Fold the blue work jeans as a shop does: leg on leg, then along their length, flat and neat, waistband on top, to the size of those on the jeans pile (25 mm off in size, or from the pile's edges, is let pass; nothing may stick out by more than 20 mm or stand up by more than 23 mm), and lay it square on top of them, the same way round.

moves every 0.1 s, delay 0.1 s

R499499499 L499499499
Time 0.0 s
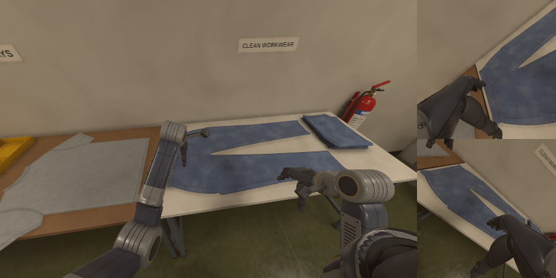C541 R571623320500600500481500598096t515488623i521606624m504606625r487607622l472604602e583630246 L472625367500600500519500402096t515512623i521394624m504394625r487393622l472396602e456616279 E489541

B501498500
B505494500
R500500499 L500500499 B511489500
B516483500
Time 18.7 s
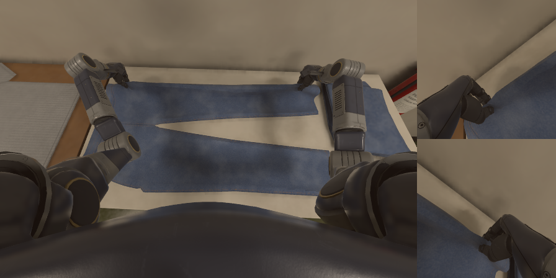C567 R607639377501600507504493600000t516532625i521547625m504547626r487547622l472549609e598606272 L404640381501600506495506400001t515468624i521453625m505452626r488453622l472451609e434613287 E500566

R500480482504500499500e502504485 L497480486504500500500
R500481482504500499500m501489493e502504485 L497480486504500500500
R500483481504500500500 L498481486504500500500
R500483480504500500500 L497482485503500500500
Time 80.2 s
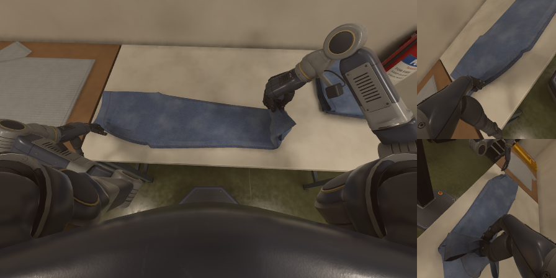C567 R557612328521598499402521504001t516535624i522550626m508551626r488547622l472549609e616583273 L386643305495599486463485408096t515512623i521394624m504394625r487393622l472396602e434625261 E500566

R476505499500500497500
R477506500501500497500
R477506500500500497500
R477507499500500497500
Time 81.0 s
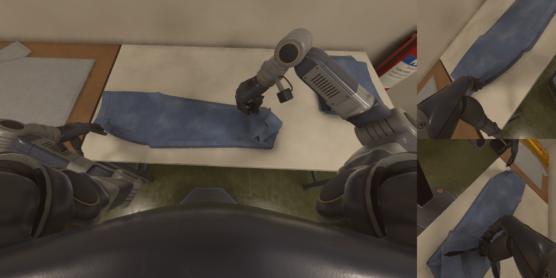C567 R536619328532595498405532504001t516535624i522550626m508551626r488547622l472549609e606582290 L386643305495599486463485408096t515512623i521394624m504394625r487393622l472396602e434625261 E500566

R480510500501500497500
R481512500500500496500
R480515499500500496500
R481516500500500497500
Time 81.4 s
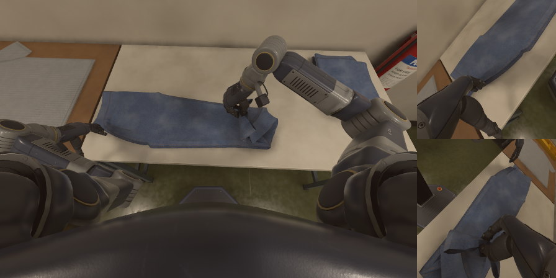C567 R528624328536593498407537504001t516535624i522550626m508551626r488547622l472549609e601582295 L386643305495599486463485408096t515512623i521394624m504394625r487393622l472396602e435625261 E500566

R482516500500500497500
R483517499500500496500
R483518499500500496500
R484517500500500497500
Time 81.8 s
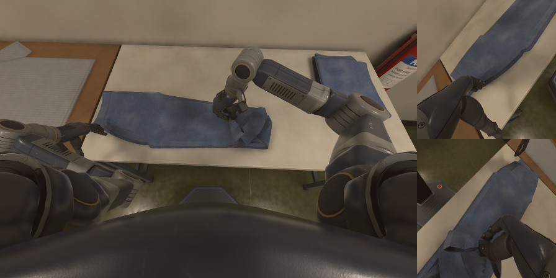C567 R520632328542591498409542503001t516535624i522550626m508551626r488547622l472549609e593584300 L386644305495599486463485408096t515512623i521394624m504394625r487393622l472396602e435625261 E500566

R486517500501500497500e484501509
R487518499501500496500
R488518499500500497500
R490517499500500498500
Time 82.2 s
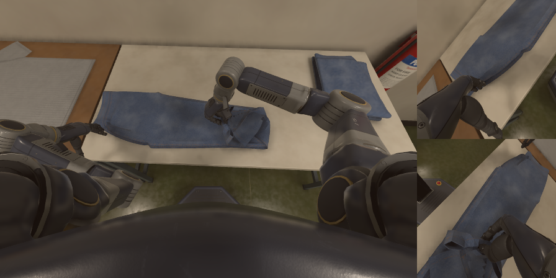C567 R513641329547588498412547504001t516535624i522550626m508551626r488547622l472549609e584586305 L386644305495599486463485408096t515512623i521394624m504394625r487393622l472396602e435625261 E500566

R492514500500500498500
R494511499500500498500
R497508499
R498504499
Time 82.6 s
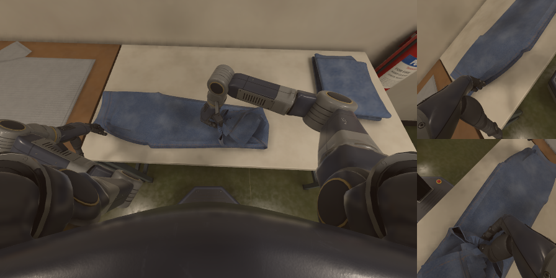C567 R511646329550587498413550503001t516535624i522550626m508551626r488547622l472549609e581587305 L386644305495599486463485408096t515512623i521394624m504394625r487393622l472396602e435625261 E500566

R499501499
R500500499
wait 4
R501499499
hold
R501500500500500499500
